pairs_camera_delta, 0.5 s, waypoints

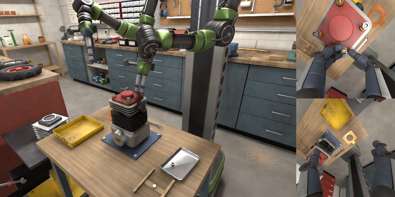R -275 -209 826, 4 90 44, -28 -41 87, 126, tips 0 -75 146, 12 74 147, -12 74 147. L -36 -36 751, -18 88 44, 7 -43 90, 12, tips 0 15 146, 12 -14 147, -12 -14 147. Base. Camera 549, -4 -90 -44

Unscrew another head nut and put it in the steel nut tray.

R: position x=+0 y=+0 z=+0 index index_x=+0 index_y=+0 index_z=+0 middle middle_x=+0 middle_y=+0 middle_z=+0 | L: position x=+0 y=+0 z=-1 rotation rx=+0.1 ry=-1.1 rz=-0.5 grip=-12 thumb thumb_x=+0 thumb_y=-8 thumb_z=-2 index index_x=+0 index_y=+8 index_z=-2 middle middle_x=+0 middle_y=+7 middle_z=-2 | base forward=+0 left=+0 turn_left=+0.0
